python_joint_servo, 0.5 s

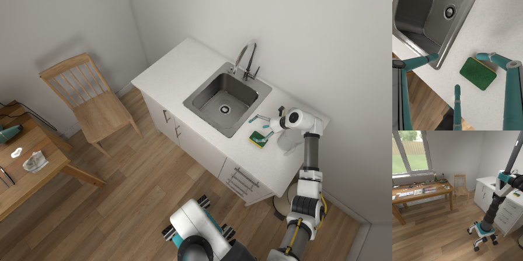R joints 62 0 -49 57 -115 88 -56, 591 207 1008, -7 45 -89, 13 -88 -46, 96, tips 0 -55 200, 47 27 200, -48 27 200. Torso joints 460. Base. Camera 21 45 1965, 28 35 -89, 77 -64 0
arm.servo_j([1.079, -0.001, -0.852, 1.001, -2.002, 1.539, -0.972])
arm.gripper.move(0.096)
arm.move_thumb(0.000, -0.055, 0.200)
arm.move_index(0.047, 0.027, 0.200)
arm.move_middle(-0.048, 0.027, 0.200)
torso.move(0.460)
base.move(0.000, 0.000, 0.000)

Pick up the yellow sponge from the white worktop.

arm.servo_j([1.011, 0.024, -0.842, 1.000, -2.033, 1.501, -1.026])
torso.move(0.461)
